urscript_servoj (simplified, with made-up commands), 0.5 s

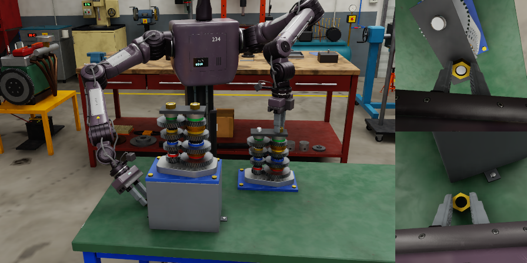R joints 54 61 -85 69 -28 28 -135, 566 -322 18, 39 59 -70, 84 -54 0, 26. L joints 122 30 -131 97 -63 24 -163, 514 177 222, 0 0 -100, -69 72 0, 26. Torso joints 778. Base. Camera 1747 -346 719, -92 16 -36, 18 98 -2
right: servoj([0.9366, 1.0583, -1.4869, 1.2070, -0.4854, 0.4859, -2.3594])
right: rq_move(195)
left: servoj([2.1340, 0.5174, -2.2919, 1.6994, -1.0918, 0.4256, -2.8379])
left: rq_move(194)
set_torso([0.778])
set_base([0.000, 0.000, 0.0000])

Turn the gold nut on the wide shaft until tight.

right: servoj([0.9363, 1.0597, -1.4866, 1.2084, -0.4848, 0.4864, -2.3594])
right: rq_move(255)
left: servoj([2.1447, 0.5103, -2.3053, 1.7019, -1.0811, 0.4336, -2.9277])
left: rq_move(157)
set_base([0.000, 0.000, -0.0001])
